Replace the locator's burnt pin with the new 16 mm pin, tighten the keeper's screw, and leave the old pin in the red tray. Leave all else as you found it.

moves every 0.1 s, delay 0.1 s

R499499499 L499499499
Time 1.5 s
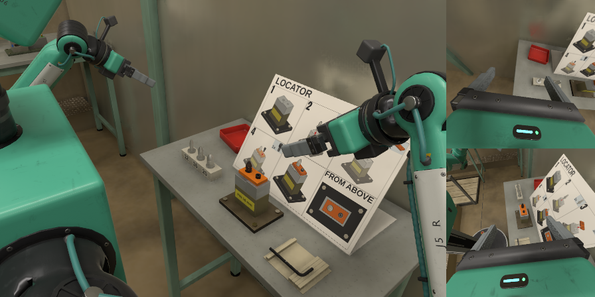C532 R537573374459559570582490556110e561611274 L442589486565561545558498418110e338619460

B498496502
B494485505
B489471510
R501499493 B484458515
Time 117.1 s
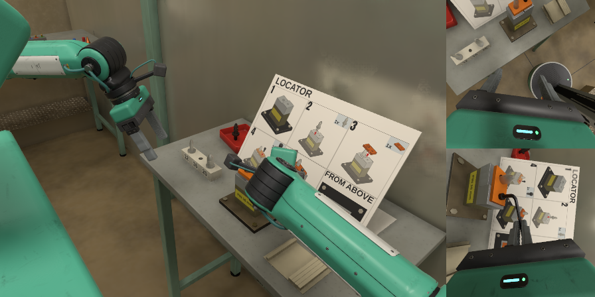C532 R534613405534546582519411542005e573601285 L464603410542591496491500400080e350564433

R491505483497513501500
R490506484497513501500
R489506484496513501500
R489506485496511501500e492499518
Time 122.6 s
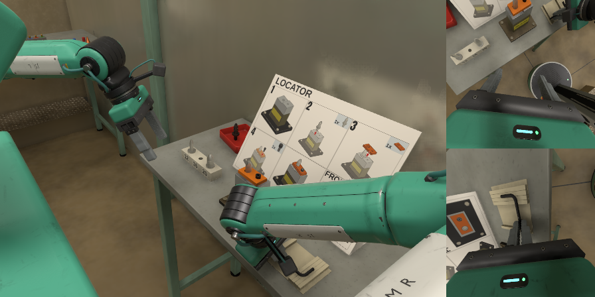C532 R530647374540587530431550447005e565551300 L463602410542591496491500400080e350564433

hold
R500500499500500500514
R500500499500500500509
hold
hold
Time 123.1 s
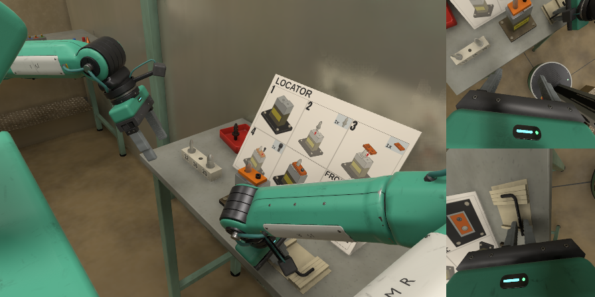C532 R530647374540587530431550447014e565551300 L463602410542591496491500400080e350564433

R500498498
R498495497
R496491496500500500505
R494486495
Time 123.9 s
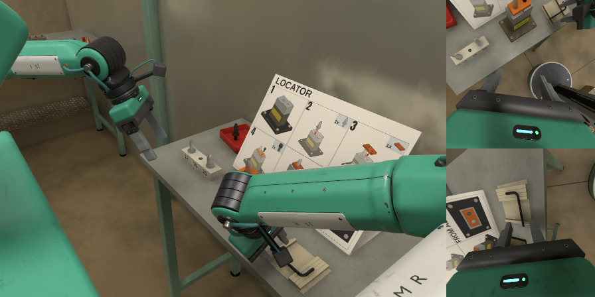C532 R526633370540586531431550447059e564542296 L464602410542591496491500400080e350564433

R488454491500500500516
R490461492
R492468493500501500505
R495478495
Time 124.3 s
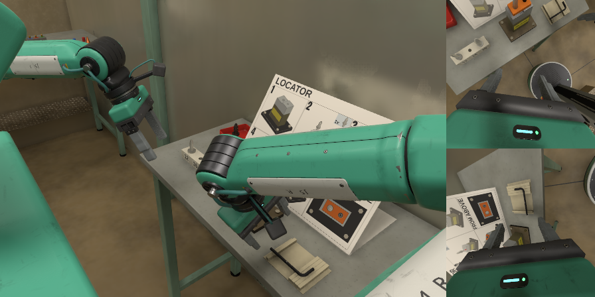C532 R521616367540586531431550448080e561532290 L463602410542591496491500400080e350564433

R497486496
hold
R499498498
hold
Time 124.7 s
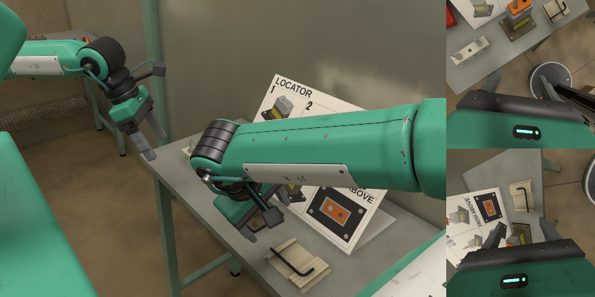C532 R520613366540587530431550448080e561530289 L464602410542591496491500400080e350564433

hold
hold
hold
R500499499
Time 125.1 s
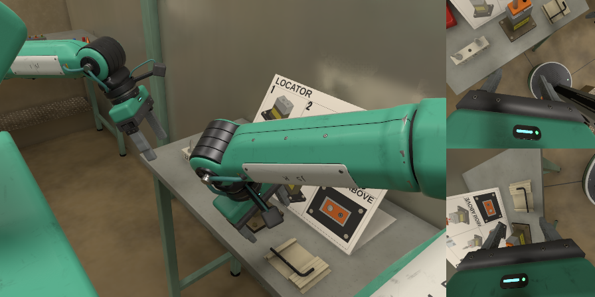C532 R520613366540587530431550448080e561530289 L463602410542591496491500400080e350564433

hold
hold
hold
hold
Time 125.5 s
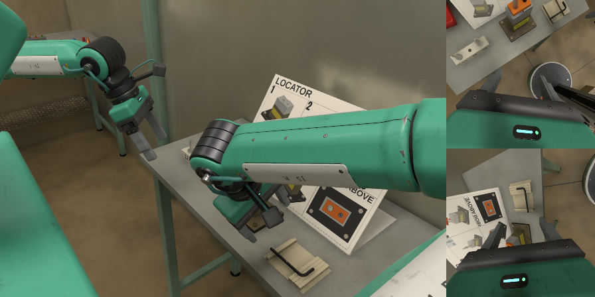C532 R520613366540587530431550448080e561530289 L463602410542591496491500400080e350564433

done
